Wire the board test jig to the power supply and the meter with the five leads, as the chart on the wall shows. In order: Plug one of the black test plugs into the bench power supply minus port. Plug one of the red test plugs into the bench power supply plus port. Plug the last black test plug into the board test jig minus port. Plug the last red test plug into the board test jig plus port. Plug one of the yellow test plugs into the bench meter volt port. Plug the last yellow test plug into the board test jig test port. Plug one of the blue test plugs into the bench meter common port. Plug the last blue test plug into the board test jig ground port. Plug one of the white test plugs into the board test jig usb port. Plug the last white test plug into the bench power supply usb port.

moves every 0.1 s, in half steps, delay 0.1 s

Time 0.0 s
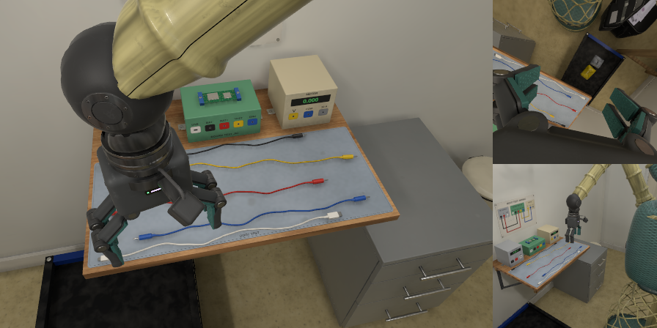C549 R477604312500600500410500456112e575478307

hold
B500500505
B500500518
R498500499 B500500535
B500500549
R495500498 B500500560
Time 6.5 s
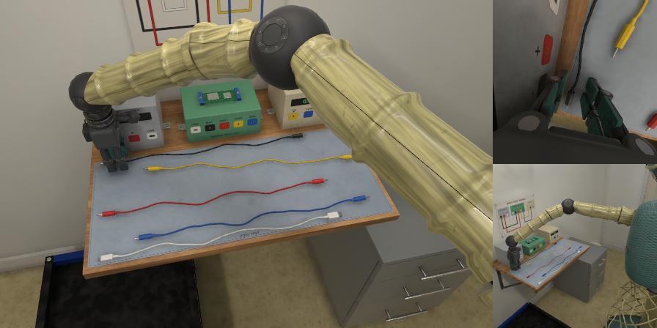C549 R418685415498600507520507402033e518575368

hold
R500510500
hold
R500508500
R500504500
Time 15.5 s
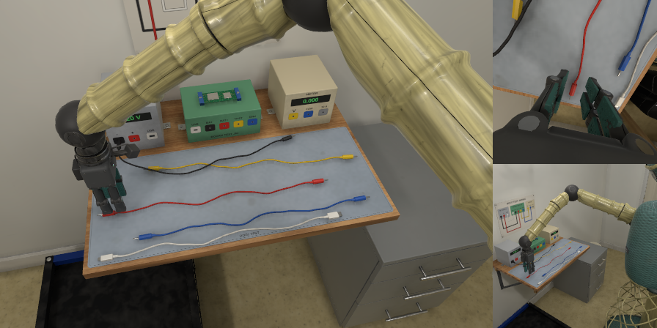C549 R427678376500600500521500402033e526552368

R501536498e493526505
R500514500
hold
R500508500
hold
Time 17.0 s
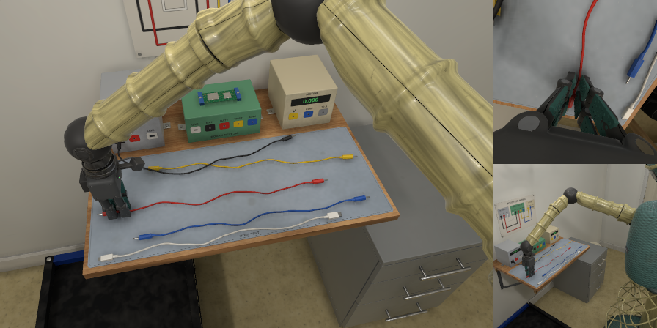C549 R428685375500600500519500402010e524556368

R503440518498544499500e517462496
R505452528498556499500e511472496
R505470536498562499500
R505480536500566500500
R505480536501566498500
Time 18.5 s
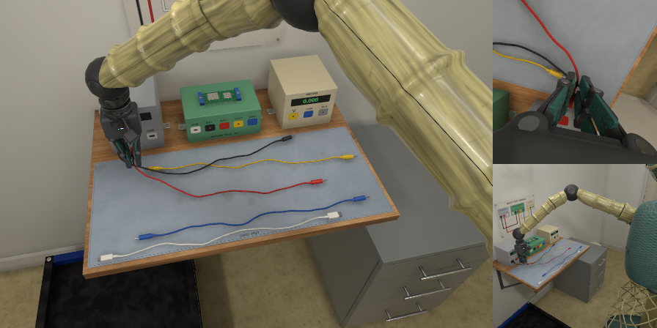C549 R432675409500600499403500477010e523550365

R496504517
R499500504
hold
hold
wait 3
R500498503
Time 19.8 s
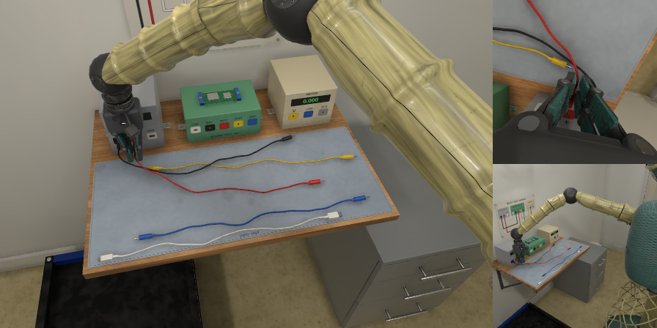C549 R431676415500600500402500479010e522555366

R495498512
R495498515
R496498520
R495500524
R496500520
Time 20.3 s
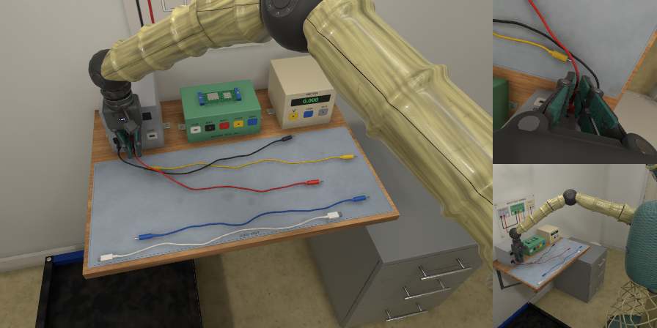C549 R430676417500600499402500479010e521558367

hold
R499498507
R500498503
hold
hold
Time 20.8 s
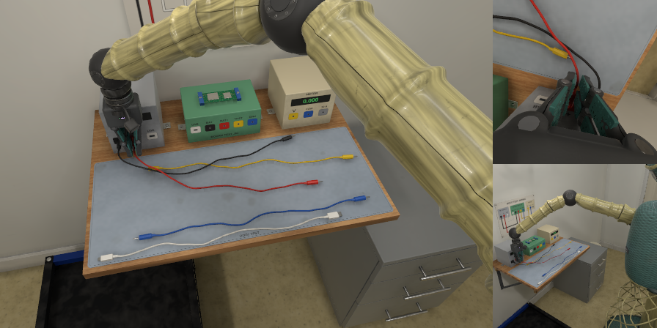C549 R430676419500600499402499478010e521559367

R500498503500500500523
hold
hold
hold
R501496498
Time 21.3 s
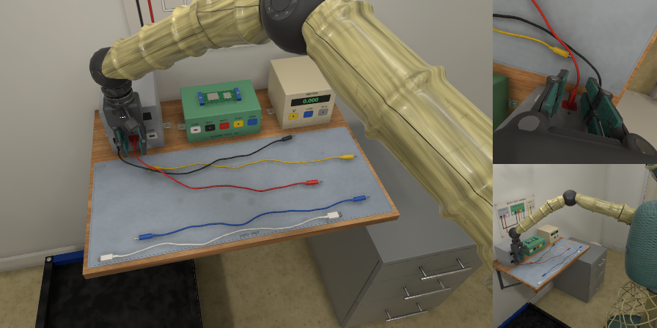C549 R430676419500600499402499478033e521559367

R502482494
R508464491
R529448488501510498500e533444502
R557444489501524498500e548424502
R589460492500536500500e564418505
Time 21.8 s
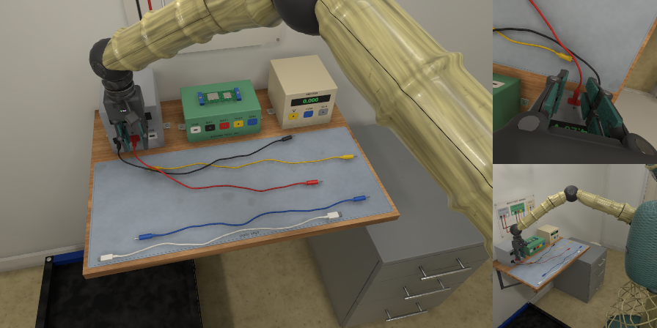C549 R434668417500600500401500484033e524552367

R610480495500546500500e571422506
R619490500498552499500
R622492502498552499500
R621496507498552499500
R620498514498552499500
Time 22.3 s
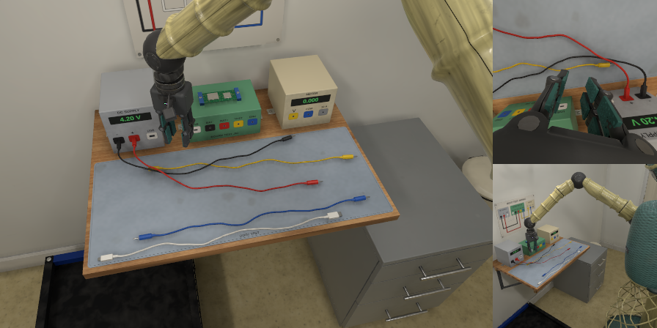C549 R464663417499600501404499527033e542531367

R619504521498552499500e560464501
R617510527498552499500e557474504
R616512531498552499500e551482505
R614512533500552497500e549484505
R613514534500552497500
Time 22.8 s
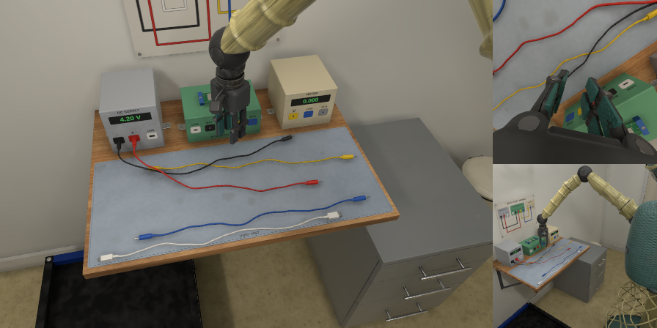C549 R496665423499600500428499569033e558522368

R612518536498550499500
R603518536498546499500
R590516533501542498500
R566512525501532498500e523502507
R542506515501520498500
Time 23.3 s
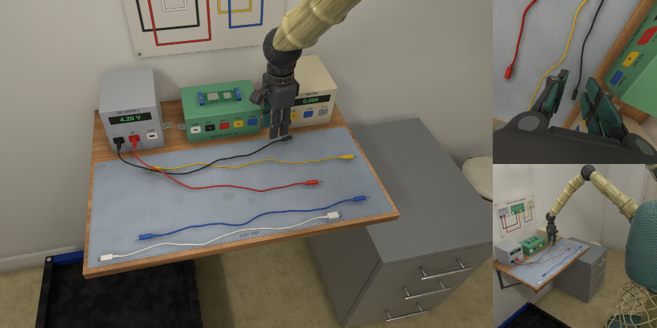C549 R523670433500600500463500593033e569520370

R522502508501510498500
hold
hold
hold
hold
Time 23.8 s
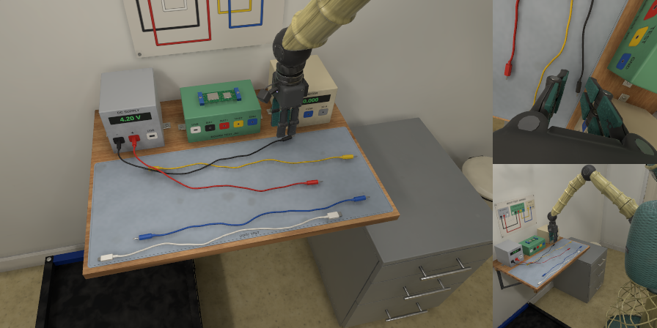C549 R527671434500600500470500595033e572521371

R497518503500492500500
R496538507500486500500
R494558510500482500500
R492566512500480500500
R498556506500486500500e499548526
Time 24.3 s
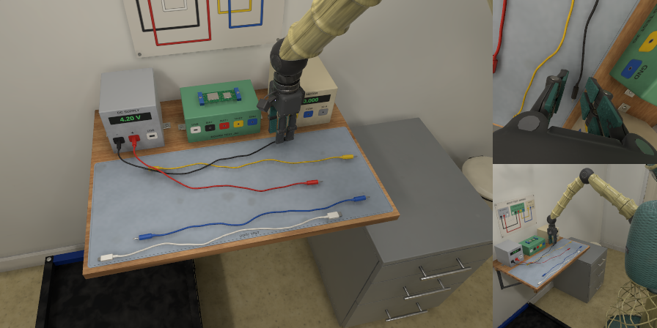C549 R526680436500600500460500591033e570527374

R499536502
R501514498
R500506497
hold
hold
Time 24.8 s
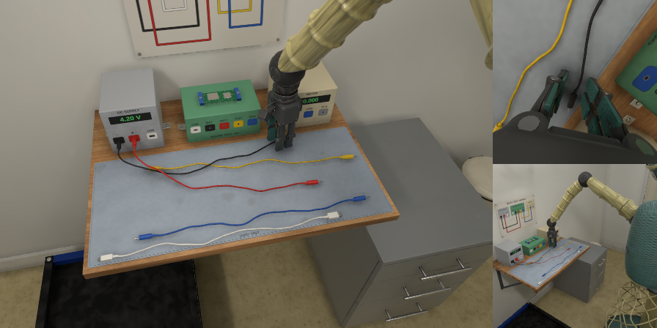C549 R526686437500600500456500590034e570533378

R498506499500500500490
R498506499498500499490
R498506499498500499490
R500506500500500500476
hold
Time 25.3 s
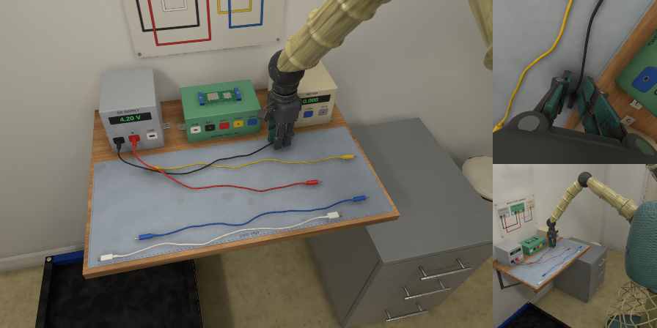C549 R526686437500600500456500590020e570533378

hold
hold
hold
R501494498
R501476498500496500500
R492454491500484500500
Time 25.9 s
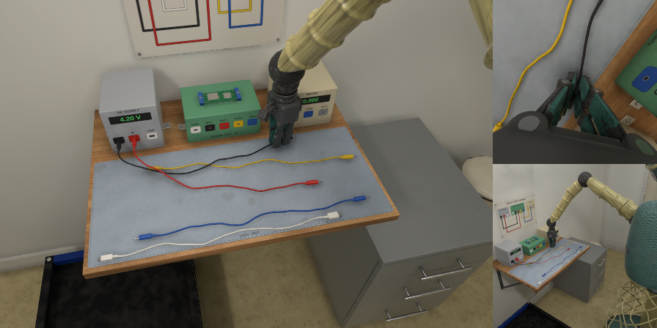C549 R526686437500600500455500589010e570533377

R479438479500468500500
R462442464500454500500
R450458454498442499500e510476488
R442474450498434499500e505488494
R438482452500434500500e500494497
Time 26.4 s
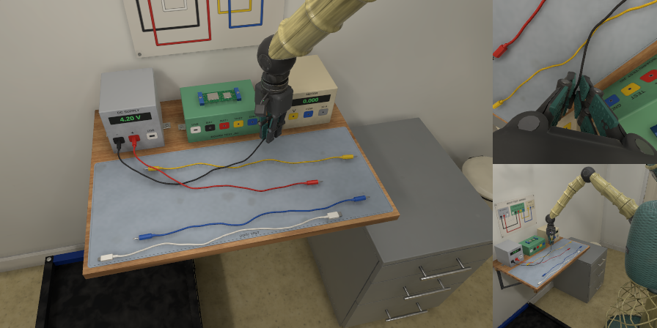C549 R517673429500600500424500565010e573525373

R434484454499434502500
R426488457499434502500
R416498462499434502500
R407508470500436500500
R410518485500442500500e459546514
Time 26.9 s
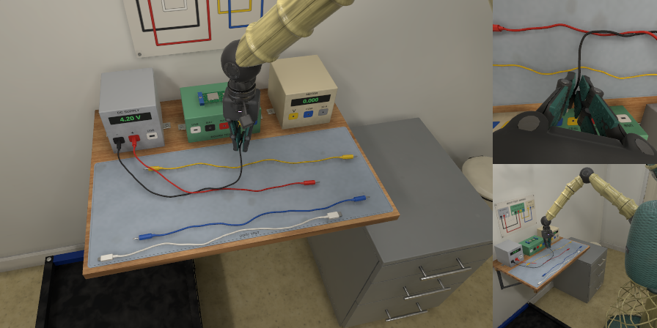C549 R497670418500600500400500508010e569526373

R418528503499452502500e463558521
R442528518500470503500e473554519
R468518531500486503500e485538514
R489508525e495522509
R498500511e499508504
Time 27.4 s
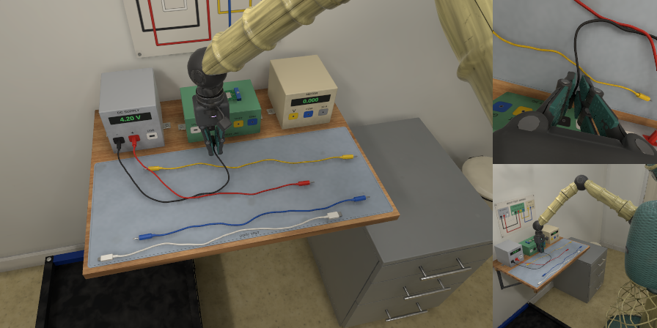C549 R481676422500600499403500477010e560538377

Re502502501
R500498500
hold
hold
hold
hold
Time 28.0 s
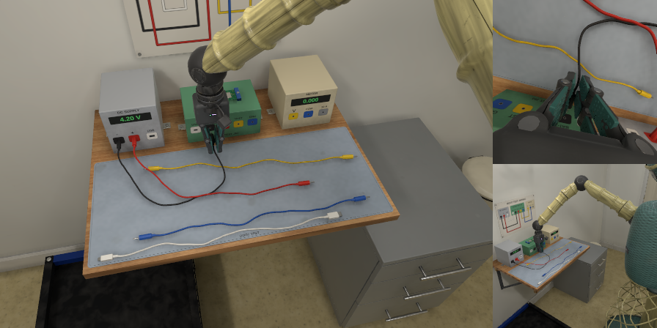C549 R481676422500600499403500478010e560539378

R499500504
R498500511
R498500514
R495498515
R495498512
R496498510
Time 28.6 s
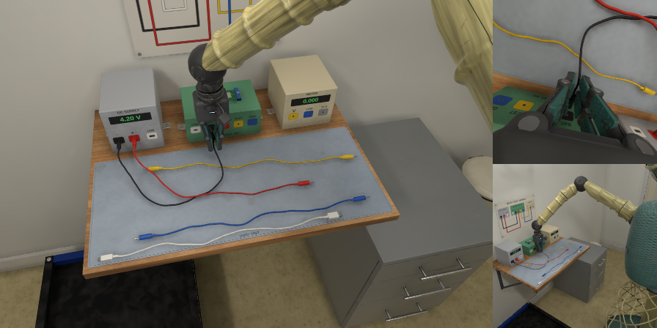C549 R481676425500600499403500478010e560541378

R497498513
R497498516
R496500520
R494500522
R496500520
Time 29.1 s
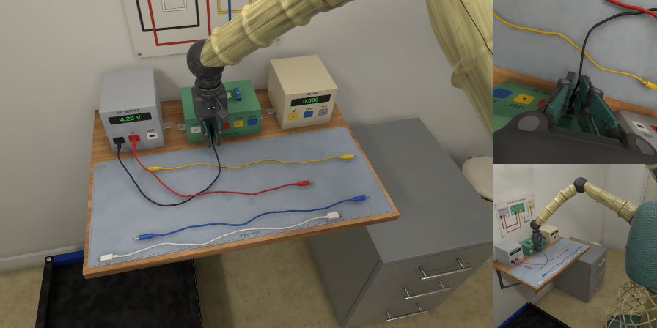C549 R480676428500600499403500478010e559543379

R497500516
R499500507
R499500504
hold
R499498504503500500500
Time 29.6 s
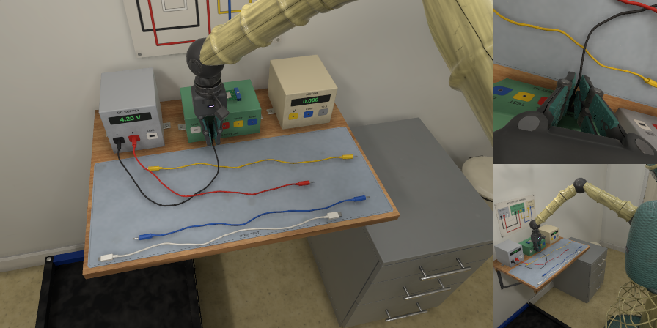C549 R480676430500600499403500478010e559544379

hold
hold
R499498504502500501523
hold
hold
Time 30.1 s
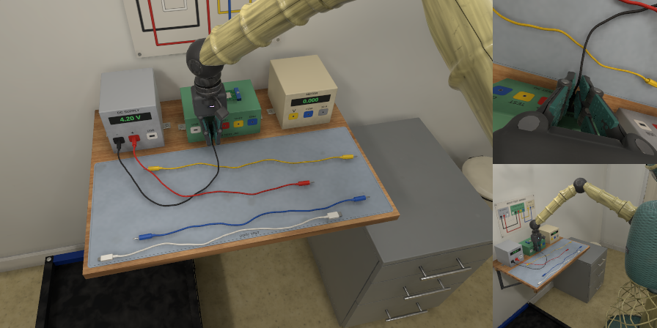C549 R480676430500600499403500478010e559544379

hold
hold
hold
R501490496
R501476493
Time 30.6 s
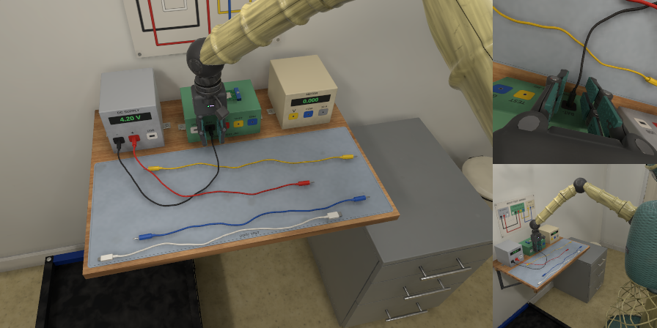C549 R480676430500600499403500478033e559543379

R512456484501508498500e519464490
R529442472501522498500
R548446462500538500500
R564466457500554500500
R573486455500564500500
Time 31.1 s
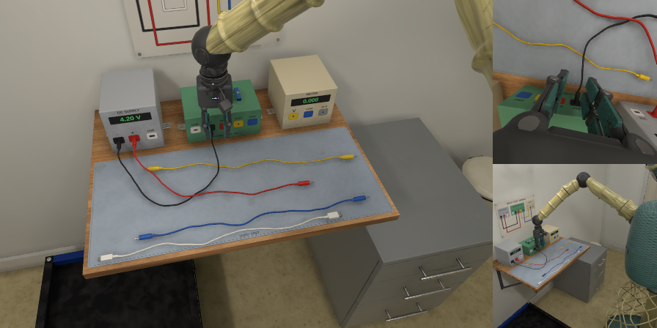C549 R486665425500600500400500493033e564531375

R576492455498566499500e523438467
R578496456498564499500e517446468
R578502456498566499500e508448467
R575508456500566497500e499454467
R573510455500564497500
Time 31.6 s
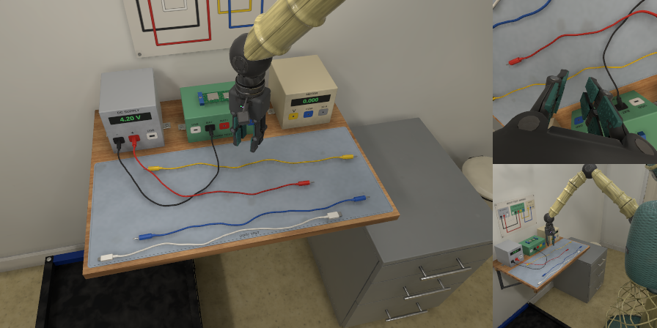C549 R506664413499600500414499551033e570515366

R576514455500564500500
R575516456500564500500
R573518458500562497500
R565520461500556497500
R552516468500546500500e492490488
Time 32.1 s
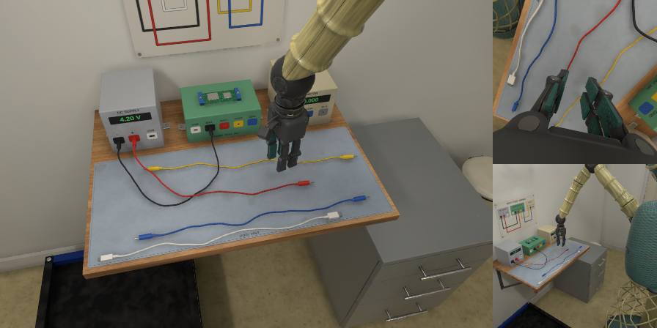C549 R526668401500600501458499591033e566505358

R535510478500532500500e500494494
R522506487498518499500
hold
R501500498
hold
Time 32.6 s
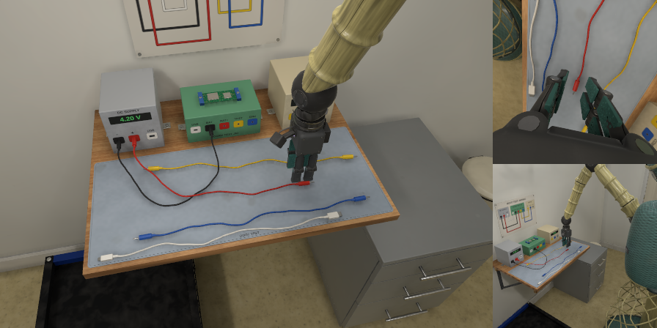C549 R535671396500600500483500599033e565503356

hold
hold
R498500499
R497510500
R496528505
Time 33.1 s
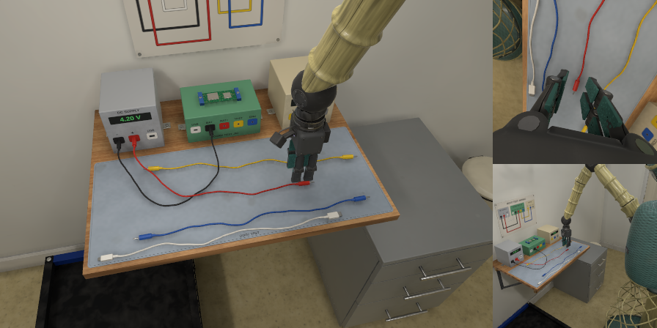C549 R535671396500600500483500599033e565503356

R495548509
R494564513
R494562510
R496546505
R498524499
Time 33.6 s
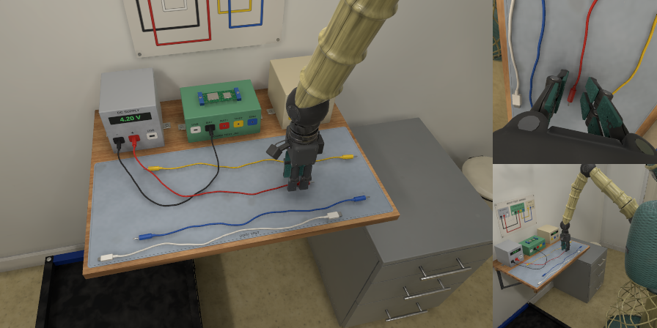C549 R533684399501600500483500599033e559514363

hold
hold
hold
R501504498500500500490
R501504498500500500490
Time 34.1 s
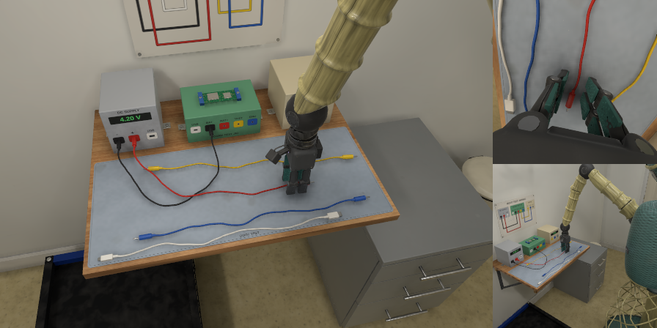C549 R533686399500600500483500599033e558516364

R500506500500500500490
R500506500500500500476
hold
hold
R500500500500498500500
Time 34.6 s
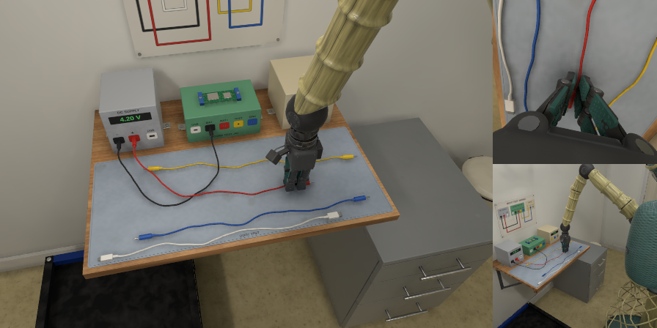C549 R533686398500600500483500599010e558516364

R500484500500496500500
R496466502500490500500e520474489
R485446505500472500500e532468485
R472440511500454500500e537470487
R460452519500442500500e535486499
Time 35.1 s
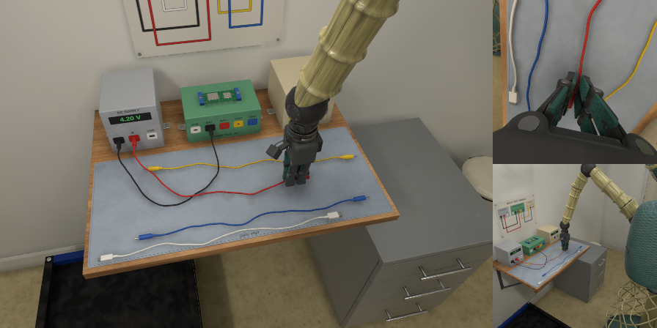C549 R532680399500600500473500596010e562512362

R451470523500436500500e532504512
R449482525500434500500e528516519
R447482525500432500500e529522522
R445482524500432500500e526526525
R442484527500432500500e522532527
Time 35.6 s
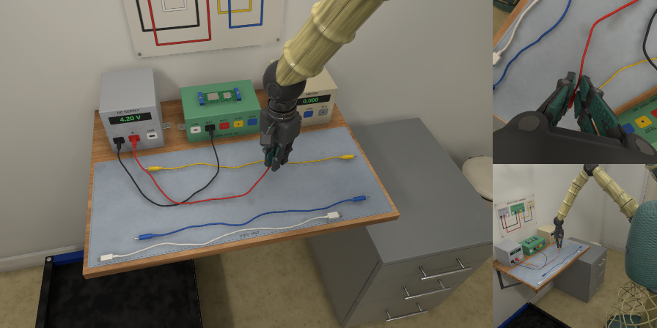C549 R520671405500600500423500564010e571512365

R436488532500432500500e515538529
R432494533500432500500
R426500537500434503500
R423508537500436503500
R436526540502450501500
